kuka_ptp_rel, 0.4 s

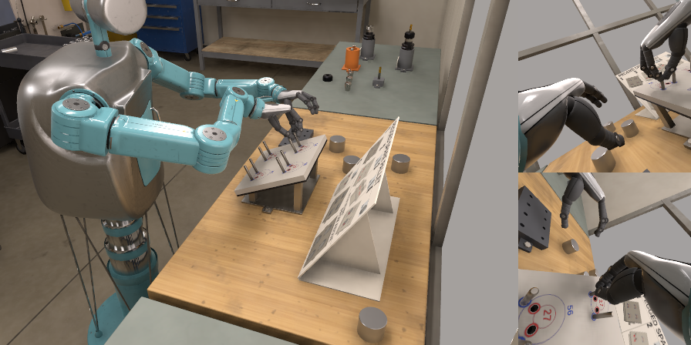R joints 80 -1 -87 88 10 -81 54, 561 101 1012, 52 -20 -83, 77 52 36, 0, tips 16 41 124, 21 52 125, 5 58 126. L joints 37 46 -27 76 134 -39 -70, 609 262 996, 44 -64 -63, -58 34 -74, 72, tips 15 -3 124, 21 -90 126, 4 -90 125. Torso joints 323. Base. Camera 493 -1077 1620, -3 84 -53, 100 2 -3

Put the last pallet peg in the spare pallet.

R: GRIP(2.6)
R: SET_thumb({thumb_x -0.6, thumb_y -4.2, thumb_z 0.9})
R: SET_index({index_x 0.6, index_y 4.2, index_z 0.3})
R: SET_middle({middle_x 0.6, middle_y 4.2, middle_z 1.3})
L: PTP_REL {A1 -0.03, A2 0.02, A3 0.01, A4 0.05, A5 0.00, A6 0.02, A7 0.01}
